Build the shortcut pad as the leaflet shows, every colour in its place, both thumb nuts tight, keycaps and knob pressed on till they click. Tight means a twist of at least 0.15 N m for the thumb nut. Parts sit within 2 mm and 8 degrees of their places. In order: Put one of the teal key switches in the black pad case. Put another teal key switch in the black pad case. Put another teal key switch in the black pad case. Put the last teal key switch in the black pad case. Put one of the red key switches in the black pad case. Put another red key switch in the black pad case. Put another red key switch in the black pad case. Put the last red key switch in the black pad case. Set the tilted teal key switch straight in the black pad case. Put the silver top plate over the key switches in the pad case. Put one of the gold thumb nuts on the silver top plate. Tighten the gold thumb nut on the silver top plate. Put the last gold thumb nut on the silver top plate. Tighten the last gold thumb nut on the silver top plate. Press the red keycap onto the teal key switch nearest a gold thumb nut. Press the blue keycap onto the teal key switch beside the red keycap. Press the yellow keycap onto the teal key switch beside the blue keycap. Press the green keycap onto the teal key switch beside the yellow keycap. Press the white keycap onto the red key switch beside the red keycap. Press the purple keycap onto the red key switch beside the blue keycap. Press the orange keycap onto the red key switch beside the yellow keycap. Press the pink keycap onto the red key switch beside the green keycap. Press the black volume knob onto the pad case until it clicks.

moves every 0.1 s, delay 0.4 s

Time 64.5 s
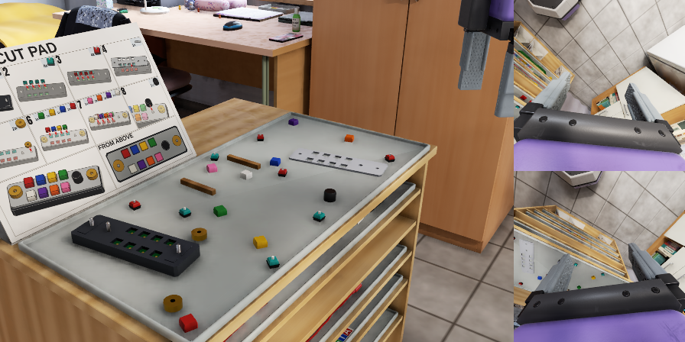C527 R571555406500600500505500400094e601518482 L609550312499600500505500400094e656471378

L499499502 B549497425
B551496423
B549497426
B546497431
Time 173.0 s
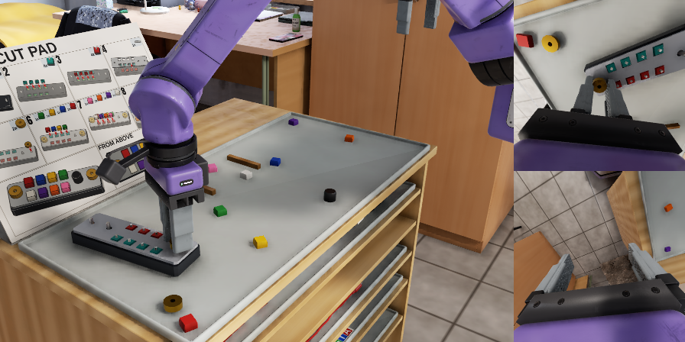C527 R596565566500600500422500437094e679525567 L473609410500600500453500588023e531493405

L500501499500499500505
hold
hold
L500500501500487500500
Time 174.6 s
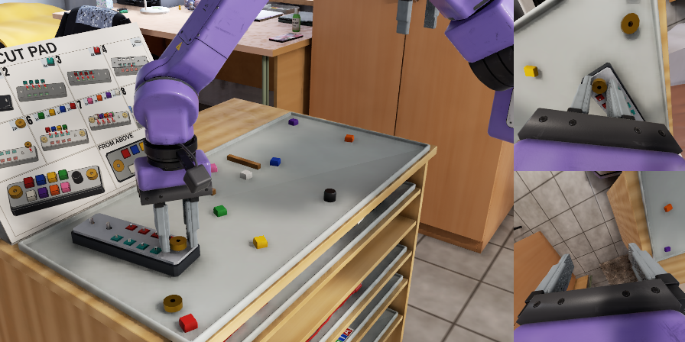C527 R596565566500600500422500437094e679525567 L474609410500600500409500459028e529493423

L500500500500421500500
L500500500500421500500
L500499500500421500500e500512523
L500499500500421500500
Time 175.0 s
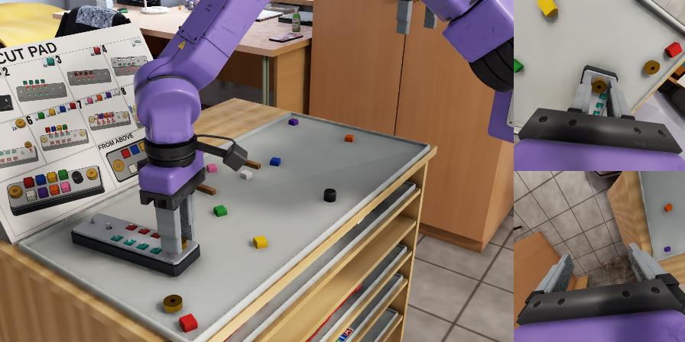C527 R596565566500600500422500437094e679525567 L474609410500600500474500403028e529495433

L500500500500420501500
L500500500500420501500e500512518
L500500500500420500500
L500500500500421500500
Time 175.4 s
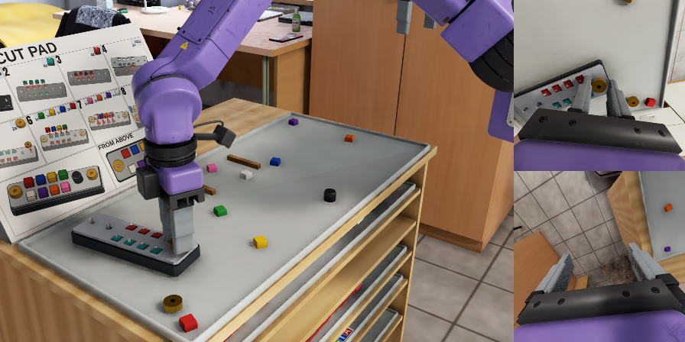C527 R596565566500600500422500437094e679525567 L474609410500600500558500419028e529499441

L500500500500421500500e500511513
L500500500500421500500
L500500500500421500500e500510512
L500500500500421500500
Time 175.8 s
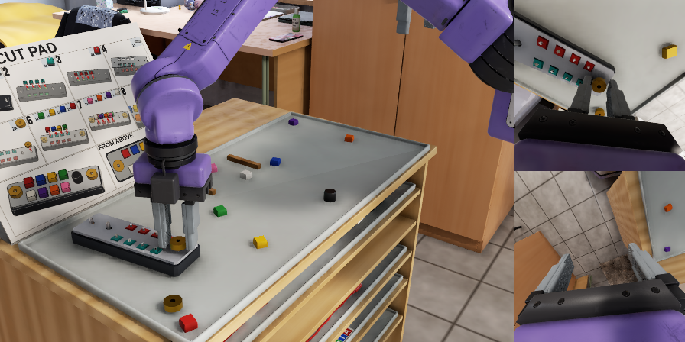C527 R596565566500600500422500437094e679525567 L474609410500600500600500494028e529503447

L500500500500420501500e500509510
L500500500500433501500
L500500500500457500500
L500500500500492500472
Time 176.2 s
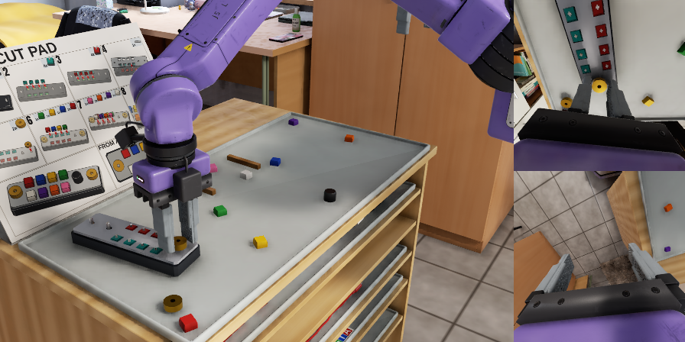C527 R596565566500600500422500437094e679525567 L473609410500600500568500573028e529506451

L500500500500528500500e500498498
L500500500500555500500
L500500500500569500500e500494494
L500500500500574500500
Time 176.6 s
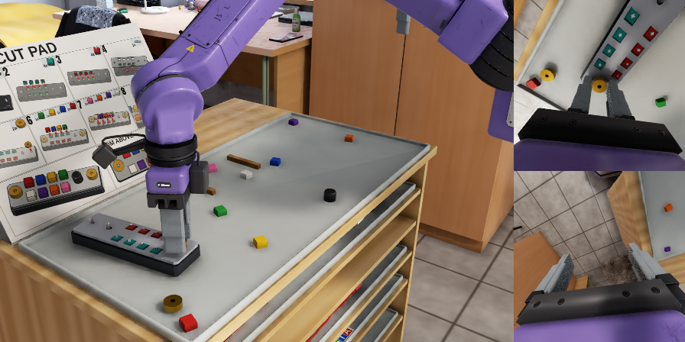C527 R596565566500600500422500437094e679525567 L473609410500600500507500600028e529508453

L500500500500575500500e500493491
L500501500500575500500
L500501500500575500500e500492490
L500501500500575500500
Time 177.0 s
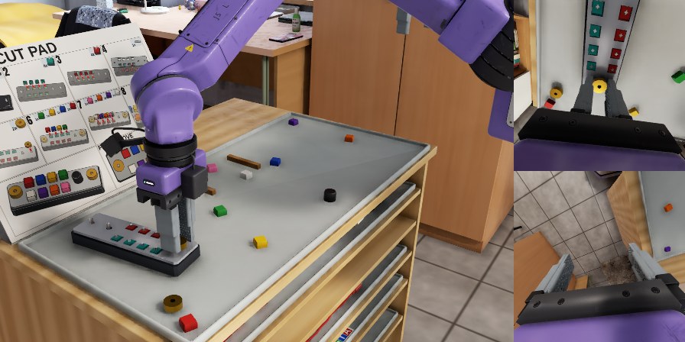C527 R596565566500600500422500437094e679525567 L473609410500600500559500581023e529507452

L500501500500575500500
L500501500500575500500e500490486
L500501500500575500500
L500501500500575500500
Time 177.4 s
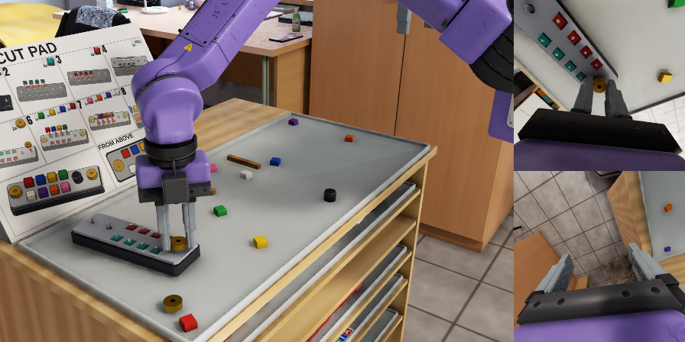C527 R596565566500600500422500437094e679525567 L473609410500600500599500511023e529505449

L500501500500575499500e500490482
L500501500500575499500
L500502500500575499500
L500502500500575500500e500491478
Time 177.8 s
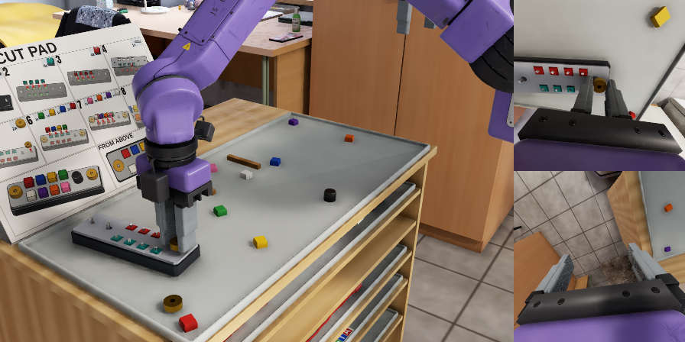C527 R596565566500600500422500437094e679525567 L473609410499600500575500434023e529501445

L500502500500575500500
L500502500500575500500
L500502500500575500500
L500502500500575500500
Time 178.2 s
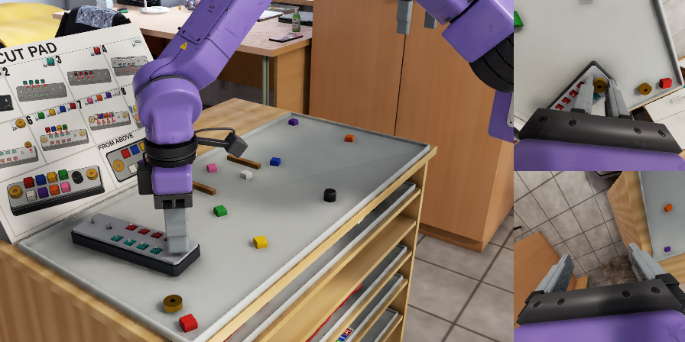C527 R596565566500600500422500437094e679525567 L473609410500600500501500400023e529498438

L500502500500575500500e501494472
L500502500500575500500
L500502500500575500500
L500502500500575500500
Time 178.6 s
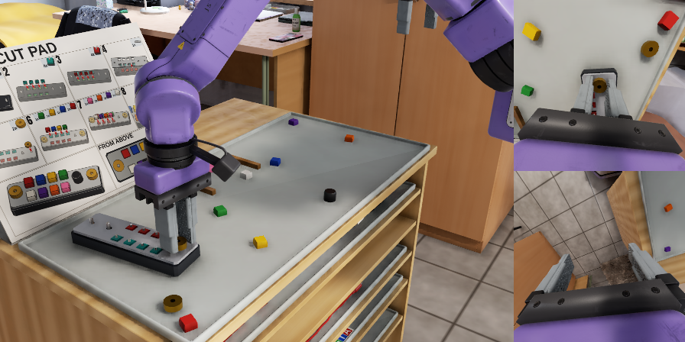C527 R596565566500600500422500437094e679525567 L473609410500600500426500432023e529495430

L500502500500574500500
L500502500500574500500
L500502500500575499500e503503466
L500502500500563499500
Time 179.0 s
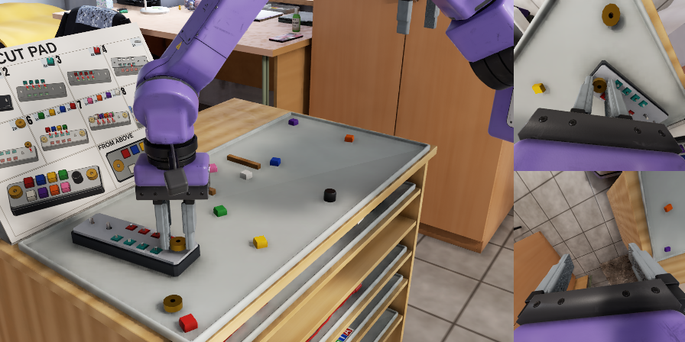C527 R596565566500600500422500437094e679525567 L473609410500600500400500510023e529493421

L500501500500540499500
L500501500500519500500
hold
hold
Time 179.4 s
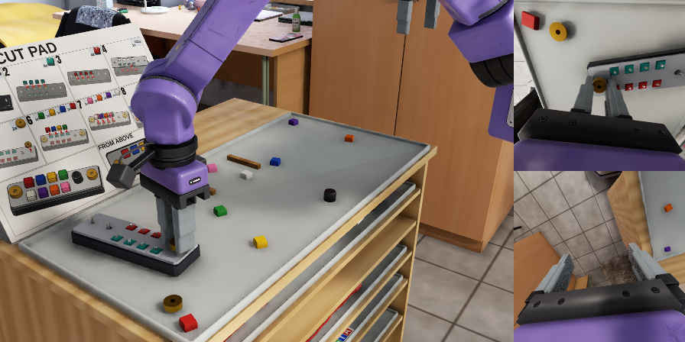C527 R596565566500600500422500437094e679525567 L473609410500600500440500580023e530492410

hold
L500501500500499500514
L500501500500499500505
L500501499500495500500
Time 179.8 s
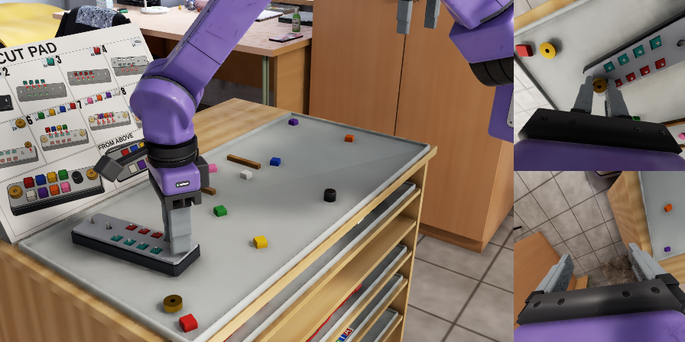C527 R596565566500600500422500437094e679525567 L473609410500600500462500593023e531493405

L501500499500475500500
L501499499500451500500
L501499500500432500500
L500500501500424500500e496499536
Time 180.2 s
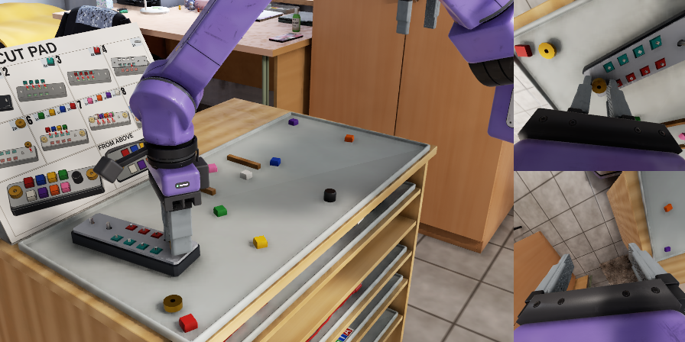C527 R596565566500600500422500437094e679525567 L473610410500600500462500593028e531493405

L500500500500422500500
L499500500500421500500
L500499500500421500500
L500499500500421500500e498506535
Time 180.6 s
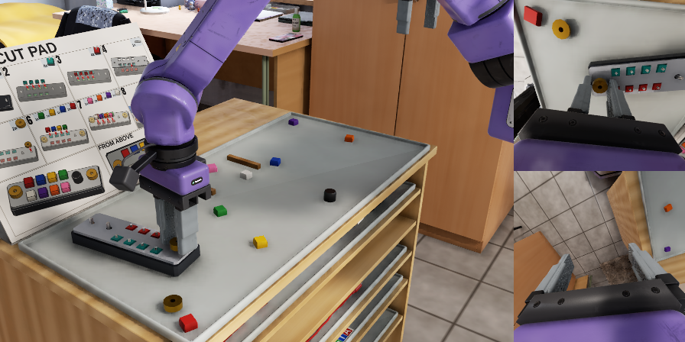C527 R596565566500600500422500437094e679525567 L474610410500600500421500561028e530492410

L500499500500421500500
L500500500500421500500
L500500500500421500500
L500500500500421500500e498510529
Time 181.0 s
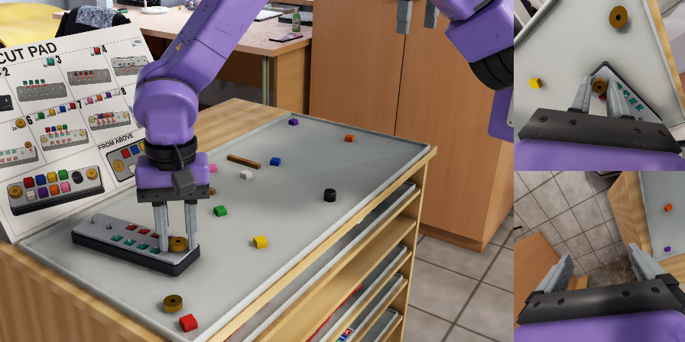C527 R596565566500600500422500437094e679525567 L473609410500600500402500478028e529493422

L500500500500421500500
L500499500500421501500
L500500500500421501500e500512523
L500500500500420500500
